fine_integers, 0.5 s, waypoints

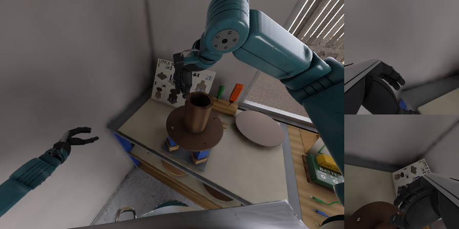R 441 -76 382, -8 2 -100, 97 25 -7, 16, tips 15 31 125, 24 63 125, 6 63 125. L 457 344 156, 58 -58 -57, -71 -71 0, 57, tips 15 -11 124, 21 -83 125, 4 -83 125. Base. Head -6 48. Camera 126 -8 625, 66 -7 -74, -10 -99 0
44052,-7645,38204,-18805,-24234,426,1620,1521,3135,12453,2366,6251,12541,627,6259,12502,45659,34423,15574,23202,-9613,12104,5723,1541,-1057,12445,2072,-8278,12549,383,-8282,12535,0,0,0,-1005,8403

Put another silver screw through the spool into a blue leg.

48689,-18810,41567,-16643,-26108,243,1647,1533,3113,12457,2363,6257,12540,625,6266,12500,45659,34401,15580,23200,-9632,12083,5721,1552,-1031,12444,2068,-8220,12550,386,-8302,12539,0,-1,0,-984,8403
